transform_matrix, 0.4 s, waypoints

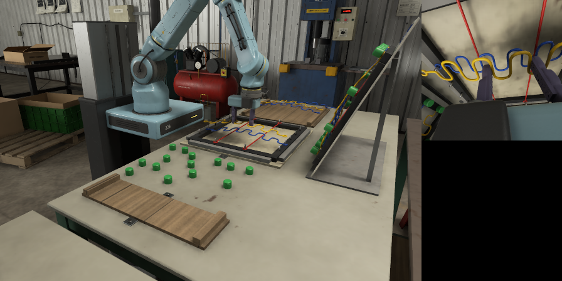R 512 2 78, 0 0 -100, -100 -3 0, 53. Base. Camera 908 -875 375, -50 79 -36, 84 53 0
matrix: 0.028 -1.000 -0.001 0.512 -1.000 -0.028 -0.001 0.002 0.001 0.001 -1.000 0.078; gripper: 0.053
base: 0.000 0.000 0.000

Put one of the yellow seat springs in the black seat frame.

matrix: 0.026 -1.000 -0.001 0.512 -1.000 -0.026 -0.004 -0.041 0.004 0.002 -1.000 0.070; gripper: 0.043
